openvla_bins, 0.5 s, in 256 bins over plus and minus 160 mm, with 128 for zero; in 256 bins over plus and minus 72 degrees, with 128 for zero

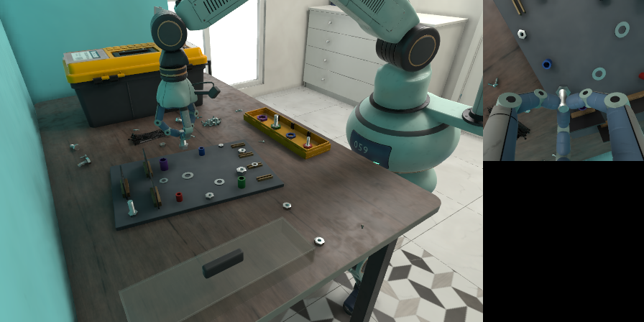R -151 -63 801, 1 84 54, -51 47 -72, 9, tips 0 -13 132, 11 6 132, -10 6 132. Base. Camera 453, -1 -85 -53

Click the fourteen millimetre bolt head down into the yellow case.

180 78 170 128 127 128 0 128 128 128 128 128 128 128 128 128 128 128 128
